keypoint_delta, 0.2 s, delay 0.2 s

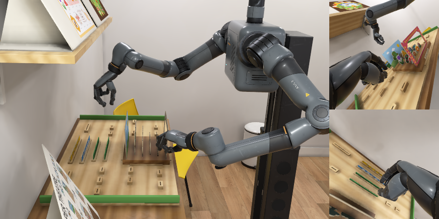R -229 479 1518, 17 99 1, -98 17 -5, 15, tips 17 28 123, 25 59 125, 6 59 124, -12 33 67. L 26 580 1263, -42 84 34, 66 54 -53, 5, tips 19 -52 119, 26 -73 125, 6 -73 125, -12 -33 68. Base. Camera 704, 1 31 95, 100 -3 0

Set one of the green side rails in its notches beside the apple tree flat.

R488506501498499500507499501t500500500i500499499r500500500 L490502502499498501505503496t500500500i500500500m500500500r500500500 B546499476
